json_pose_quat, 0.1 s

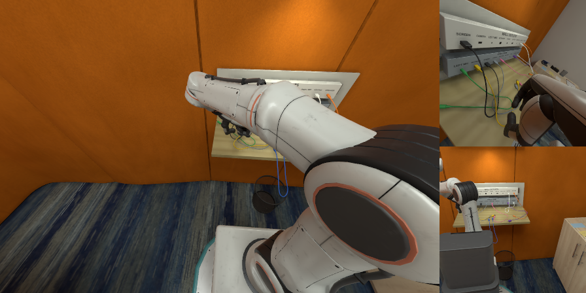R 516 116 967, 14 -1 -99, 27 -96 5, 3, tips 25 49 155, 25 85 157, 9 62 105, -14 57 94, -30 56 84. Base. Camera 19 162 1418, 67 4 -74, 7 -100 0
{"arm": {"position": [0.516, 0.116, 0.967], "rotation": [0.016, 0.988, 0.137, 0.069], "gripper": 0.003, "thumb": [0.025, 0.049, 0.155], "index": [0.025, 0.085, 0.157], "middle": [0.009, 0.062, 0.105], "ring": [-0.014, 0.057, 0.094], "little": [-0.030, 0.056, 0.084]}, "base": [0.000, 0.000, 0.000]}

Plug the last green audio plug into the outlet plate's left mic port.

{"arm": {"position": [0.528, 0.165, 0.956], "rotation": [0.010, 0.986, 0.159, 0.057], "thumb": [0.025, 0.048, 0.155], "middle": [0.009, 0.062, 0.106]}}
